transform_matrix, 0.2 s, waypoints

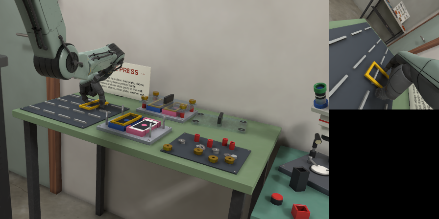R 643 117 21, 25 -4 -97, 18 98 1, 41, tips 19 15 149, 19 97 150, 8 53 90, -14 48 79. Camera -491 -542 431, 91 27 -31, 31 -95 8
matrix: -0.950 0.183 0.253 0.643 0.179 0.983 -0.039 0.117 -0.256 0.009 -0.967 0.021; gripper: 0.041; thumb: 0.019 0.015 0.149; index: 0.019 0.097 0.150; middle: 0.008 0.053 0.090; ring: -0.014 0.048 0.079

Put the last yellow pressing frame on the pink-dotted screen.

matrix: -0.950 0.183 0.253 0.642 0.179 0.983 -0.039 0.117 -0.256 0.009 -0.967 0.021; gripper: 0.035; thumb: 0.019 0.019 0.149; index: 0.019 0.093 0.150
